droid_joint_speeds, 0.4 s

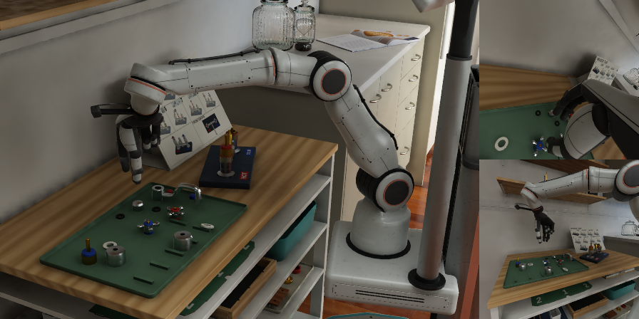R joints -30 26 67 -71 106 57, 666 201 181, -1 -1 -100, 52 -85 1, 48, tips 21 31 177, 34 101 178, 9 101 178, -14 57 94, -30 55 85. Torso joints 296. Base. Camera 106 1601 857, 19 -90 -40, -98 -21 1

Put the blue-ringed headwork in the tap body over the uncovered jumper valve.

[-0.19, 0.54, -0.66, -0.04, 0.10, -0.15, 0.65, 0.000, 0.000, 0.000, 0.000, 0.000, 0.000, 0.000, 0.000, 0.000, 0.000, 0.000, 0.000, 0.000, 0.000, 0.000, 0.000, 0.000, 0.000, 0.000]
